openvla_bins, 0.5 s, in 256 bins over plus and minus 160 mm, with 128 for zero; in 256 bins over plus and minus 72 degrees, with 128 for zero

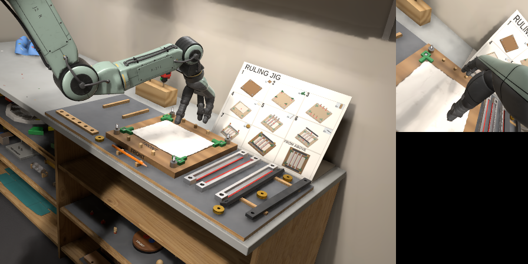R -24 -46 1386, -23 93 27, 60 -8 80, 115, tips 19 -13 147, 31 125 149, 8 125 150, -13 47 83. Base. Camera 1406, 12 -90 -42

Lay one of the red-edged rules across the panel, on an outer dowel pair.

144 134 101 129 163 137 197 128 141 129 128 113 129 129 115 128 128 129 127 128 128 128
